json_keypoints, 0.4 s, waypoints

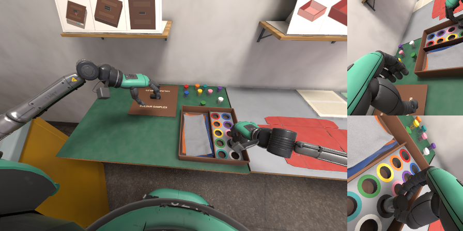R 403 -234 79, 7 -15 -99, 95 30 2, 24, tips 16 26 125, 24 65 126, 7 65 125, -10 43 56, -22 42 51. L 455 163 227, 13 -20 -97, -54 81 -24, 50, tips 15 -14 124, 21 -79 126, 4 -79 125, -13 -79 122, -28 -82 109. Base. Head 8 46. Camera 120 11 560, 62 10 -78, 14 -99 -1
{"right": {"points": [394.5, -215.1, 197.5, 382.1, -240.3, 78.7, 424.5, -226.8, 79.8], "thumb": [15.9, 25.6, 124.7], "index": [23.7, 65.1, 126.2], "middle": [6.6, 65.1, 125.3], "ring": [-9.7, 42.5, 56.0], "little": [-21.9, 42.0, 50.7]}, "left": {"points": [439.5, 186.7, 343.7, 436.2, 191.2, 218.8, 473.7, 134.4, 235.4], "thumb": [14.6, -14.2, 124.2], "index": [20.7, -79.4, 125.6], "middle": [3.7, -79.1, 125.3], "ring": [-12.9, -79.4, 122.0], "little": [-27.8, -81.5, 109.3]}, "base": [0.0, 0.0, 0.000], "head": [0.140, 0.803]}

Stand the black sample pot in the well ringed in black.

{"right": {"points": [395.1, -217.2, 191.0, 389.0, -238.2, 72.1, 417.2, -229.2, 72.8], "thumb": [16.9, 38.6, 121.7], "index": [22.3, 56.2, 123.9], "middle": [6.5, 60.5, 123.8], "ring": [-9.8, 42.8, 56.0], "little": [-21.6, 42.0, 50.6]}, "left": {"points": [439.3, 186.7, 343.9, 435.9, 191.3, 219.0, 473.6, 134.2, 235.7], "thumb": [14.7, -13.9, 124.2], "index": [20.7, -79.6, 125.6], "middle": [3.7, -79.2, 125.3], "ring": [-12.9, -79.6, 122.0], "little": [-27.7, -81.7, 109.3]}, "base": [0.2, 0.0, 0.000], "head": [0.141, 0.803]}
